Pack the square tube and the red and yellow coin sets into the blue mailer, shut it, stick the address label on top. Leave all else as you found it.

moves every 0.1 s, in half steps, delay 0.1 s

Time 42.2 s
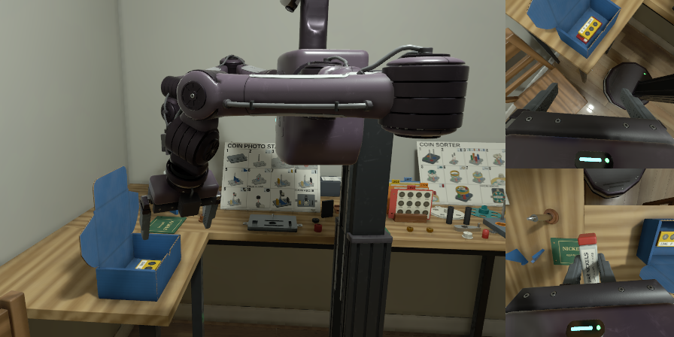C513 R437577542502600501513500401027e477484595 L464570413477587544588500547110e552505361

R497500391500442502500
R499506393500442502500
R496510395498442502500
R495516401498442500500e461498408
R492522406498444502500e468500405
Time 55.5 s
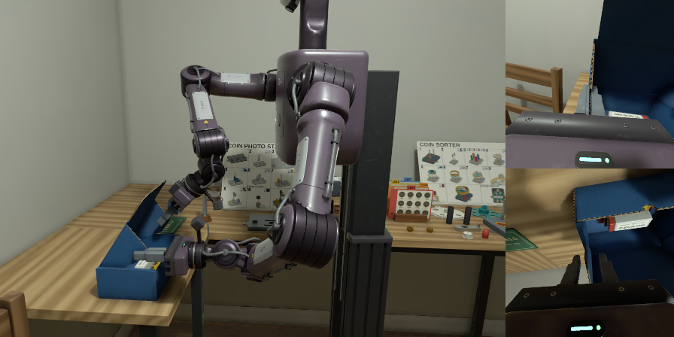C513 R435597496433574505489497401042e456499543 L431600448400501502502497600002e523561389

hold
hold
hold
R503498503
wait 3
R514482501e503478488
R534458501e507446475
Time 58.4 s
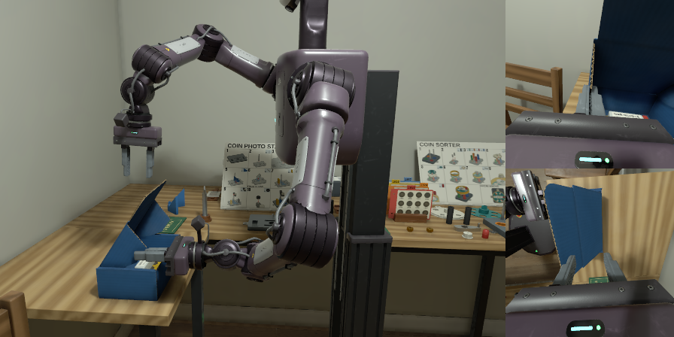C513 R426562478494600501400494506048e464471539 L431600449400501502502497600002e523561389

R518536475
R524524491
R527522500
R526526502498500500500
R522532503
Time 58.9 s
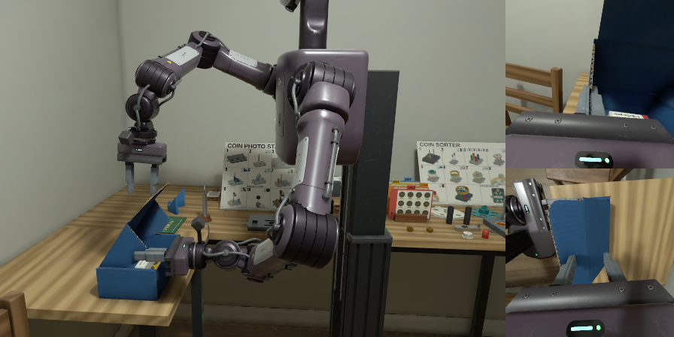C513 R431571473493600501400493506048e462475538 L431600449400501502502497600002e523562389

R518538502
R510538502
R502538502
R493536503
R487532503
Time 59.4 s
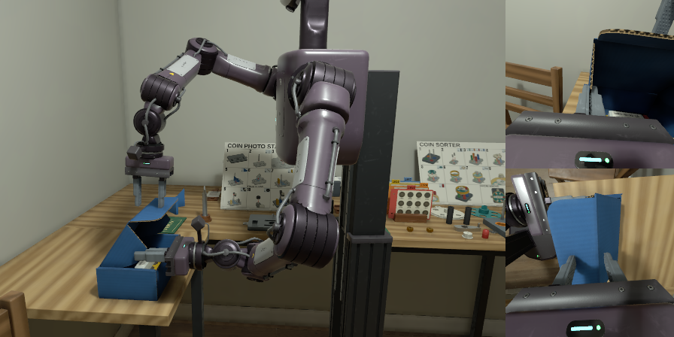C513 R434580473494600500400494505049e460481537 L431600449400502502502497600002e523561389

R485528505
R485526505
R485522505
R487520505
R489516504
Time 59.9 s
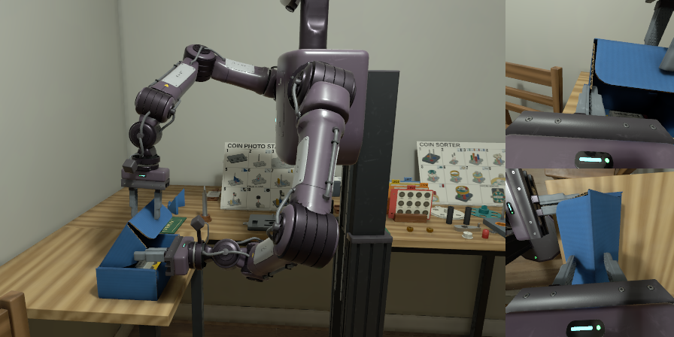C513 R430587473494600500400494505049e459485535 L431600449400502502502497600002e523561389

R491514504
R493508505
hold
R499502504
hold
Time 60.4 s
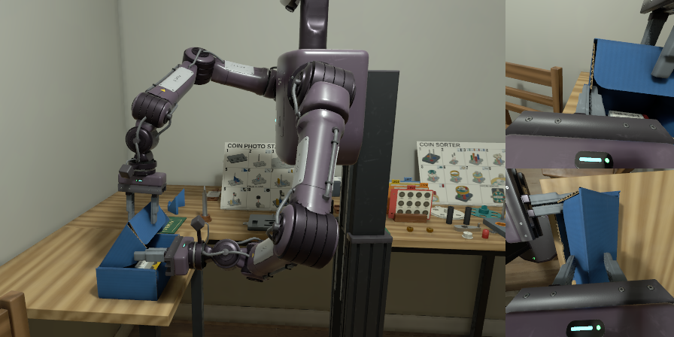C513 R429589473494600500400494506049e459486535 L431600449400502502502497600002e523561389

L502498502500500500528
hold
L503498503e506502499
Le508502500
hold
hold
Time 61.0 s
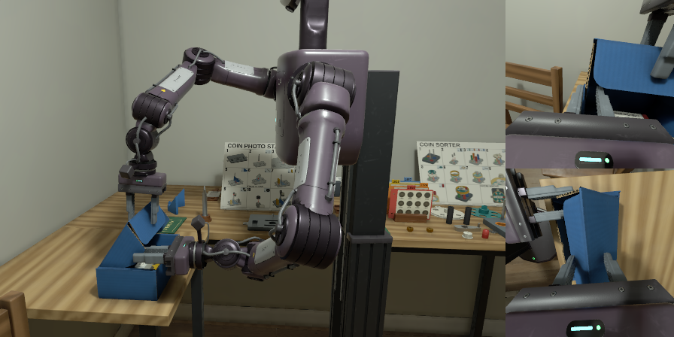C513 R429589473494600500400494506049e459486535 L431600449400502502502497600030e524562389

hold
hold
Le508502500
hold
L504500501
L516500501e515502499
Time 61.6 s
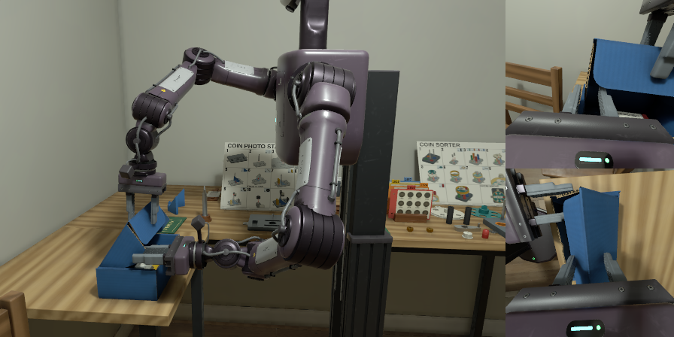C513 R429589473494600500400494506049e459486535 L431600449400502503503497600030e526562389

L536500502e533506499
L540496494497504497500e530492484
L528492484493510494500
R503504503500500508500 L513486470486524491500
R510512502500500516500e502492500 L502484455479538483500
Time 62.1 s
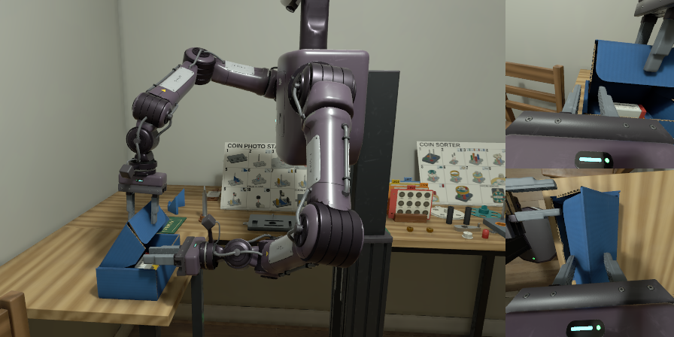C513 R429589473492600500401492506049e459486535 L439599445401507512512503599030e531555380

R514518501501500525500 L497480446478544481500
R518522502504500529500 L500476443476546478500
R520526502503500531500 L503476447475546476500
R520528502501500531500 L504478456477546473500
R516526503500498529500 L507478460479544467500
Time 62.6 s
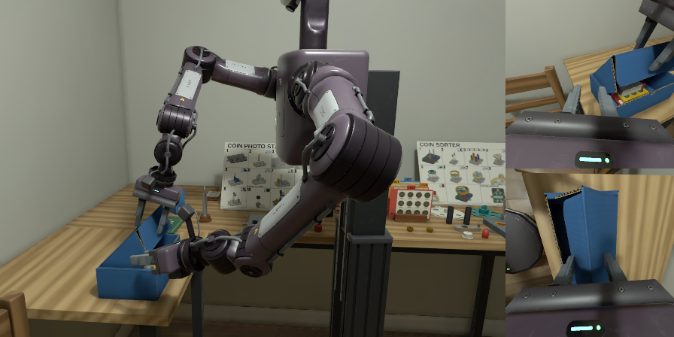C513 R433595473465594502407465506050e460487531 L439593430418534547554516583030e535517361

R514524503501498525500 L508476463477542464500
R514522503502500519500e500528480 L508476465477542464500
R512520503e495536493 L510474465479540465500
R512518503 L510472465479538465500
R509514504499500496500 L509472467479538467500
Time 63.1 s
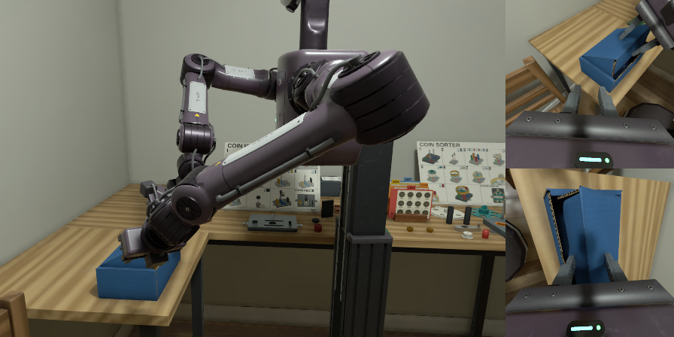C513 R436601472452588503412452505050e460493527 L441587420456566561585507553030e537505360

R510514502499500487500 L507478477485528474500
R509512504500500480500 L504486493
R509510504499500475500
R507510504498500471500
R507510504499500469500
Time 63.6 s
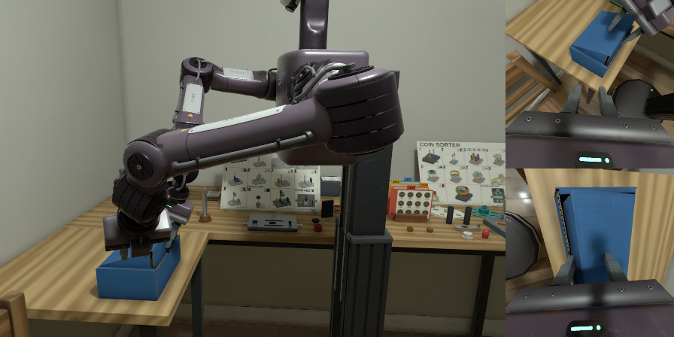C513 R438604472469595502405469505050e458494532 L442584416472574561591500542030e533508360

R505510503499500469500
R505512503499500467500
R505510503497500465500
R503506503497500465500
R503504503497500467500
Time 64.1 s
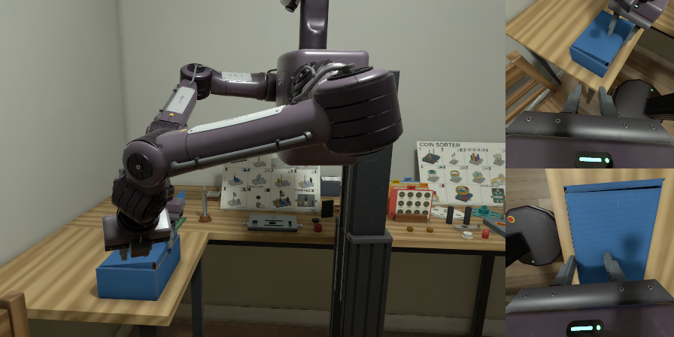C513 R439606472499600500400499505049e457499535 L442584416472574561591500542030e533509360

R503506503498500471500e502516482
R503508503499500475500
R502508502499500485500
R503508503
R503506503
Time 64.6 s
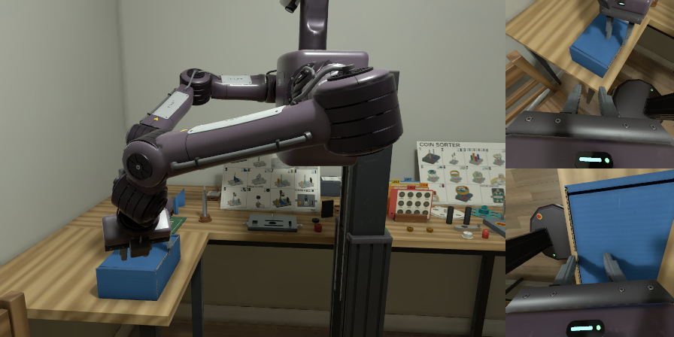C513 R439608472517599499402517505048e458502532 L442584416472574561591500542030e533509360

hold
R503504503500500500500
hold
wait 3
L500500502
hold
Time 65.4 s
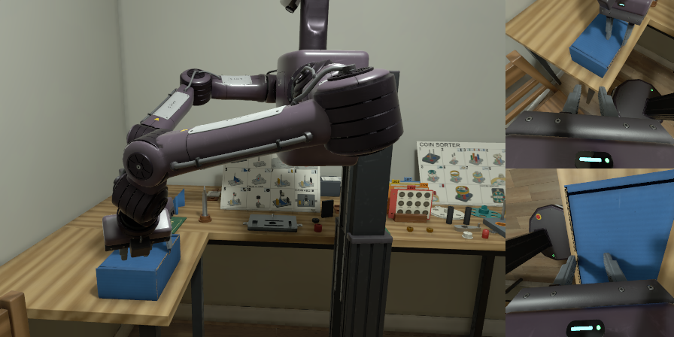C513 R439608472516599499401516505048e458502532 L442584416472574561591500542030e533509360

hold
R503500503500500498478
R503486503
R503470503500500500500
R502460502
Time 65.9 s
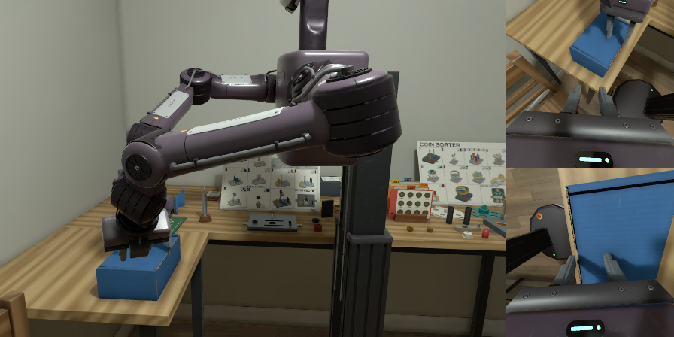C513 R439605472516599499402517505048e458500533 L441585416472574561591500542030e533509360

R502462502
R504476501
hold
R502498502
hold
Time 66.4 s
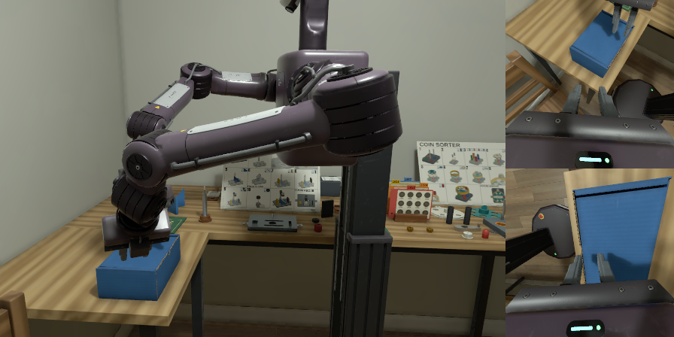C513 R439600472516599499402516506026e458497534 L442585416472574561591500542030e533509360

hold
hold
B500499498
B499498492
B497496483
B496494474
